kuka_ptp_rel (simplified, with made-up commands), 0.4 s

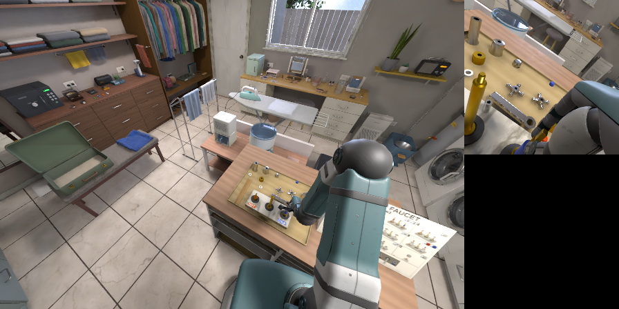R joints -1 44 137 -39 18, 476 32 132, 4 19 -98, 97 -23 0, 0, tips 15 36 124, 16 56 125, 7 44 63. Torso joints 847. Base. Camera 17 199 941, 66 22 -72, 32 -95 0

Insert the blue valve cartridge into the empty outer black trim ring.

PTP_REL {A1 0.34, A2 1.16, A3 -0.17, A4 -1.79, A5 1.20}
